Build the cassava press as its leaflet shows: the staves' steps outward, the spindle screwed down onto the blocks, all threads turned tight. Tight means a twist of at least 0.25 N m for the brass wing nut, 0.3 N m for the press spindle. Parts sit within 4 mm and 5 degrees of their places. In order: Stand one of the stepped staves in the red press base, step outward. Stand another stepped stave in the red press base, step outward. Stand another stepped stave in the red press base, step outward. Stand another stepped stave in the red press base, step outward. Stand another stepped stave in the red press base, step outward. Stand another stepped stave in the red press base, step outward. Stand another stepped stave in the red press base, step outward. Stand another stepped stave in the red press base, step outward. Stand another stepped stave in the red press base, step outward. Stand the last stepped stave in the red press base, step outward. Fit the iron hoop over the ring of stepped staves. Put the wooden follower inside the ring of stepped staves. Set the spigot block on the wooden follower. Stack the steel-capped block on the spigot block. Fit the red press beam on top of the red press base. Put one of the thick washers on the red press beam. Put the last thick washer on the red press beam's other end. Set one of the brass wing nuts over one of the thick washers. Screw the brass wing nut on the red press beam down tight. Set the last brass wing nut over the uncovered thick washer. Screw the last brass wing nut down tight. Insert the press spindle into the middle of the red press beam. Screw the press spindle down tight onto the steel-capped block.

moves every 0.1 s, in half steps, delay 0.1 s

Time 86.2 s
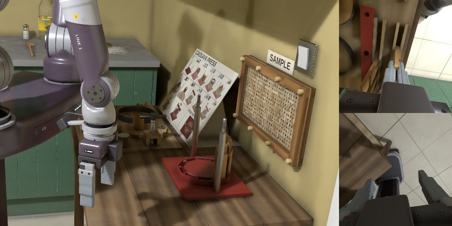C519 R471624468499600500474500403094e445502471 L431630649500600500404500473007e432510618

L500484497
L500466500
L498446499
L502432497500498500500
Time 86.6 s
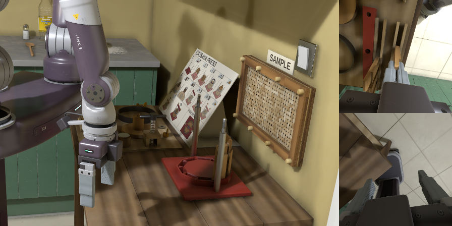C519 R471624468499600500474500403094e445502471 L431625649500600500404500473007e432507616

L521440499500490500500
L543458503500480500500
L574472509498464499500
L600478511498448499500
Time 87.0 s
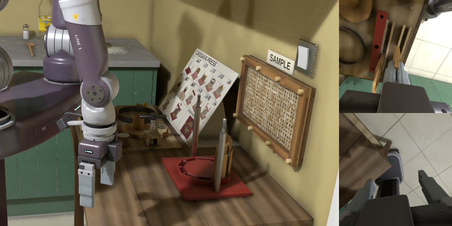C519 R471624467499600500474500403094e445502471 L438614649500600501408500462007e435500608

L614482509501440498500
L620484508501434498500
L622486502500428497500
L622486498501424496500
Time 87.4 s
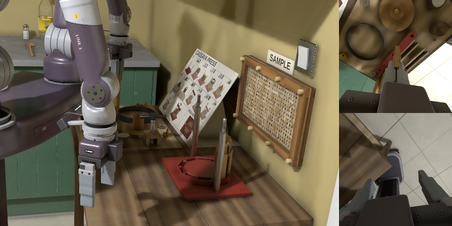C519 R471624468499600500474500403094e445502471 L463611651498600501436500423007e446500608

L622484492501420496500
L621484487500416497500
L619486475500410497500
L618486464501404496500
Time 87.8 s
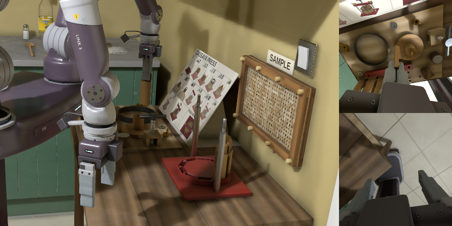C519 R471624468499600500474500403094e445502471 L490608649498600501493500400007e459502607

L610484451501402496500
L605484439500400497500
L597486426500400497500
L589486417500400497500
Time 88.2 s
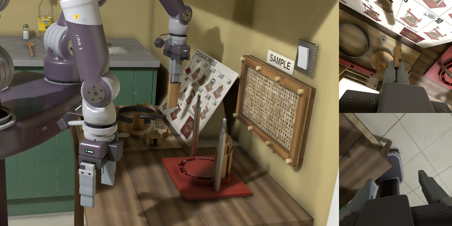C519 R471624468499600500474500403094e445502471 L514605637499600501563502423007e471505602

L579484407500404497500
L571486401500408497500
L561496393498412496500
L554510390498416496500
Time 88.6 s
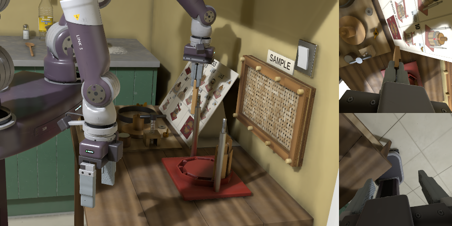C519 R471624468499600500474500403094e445502471 L531602616499600501599501484007e479505592

L545528391500422497500
L540544395498428499500
L537552395497432498500
L533554397500436497500
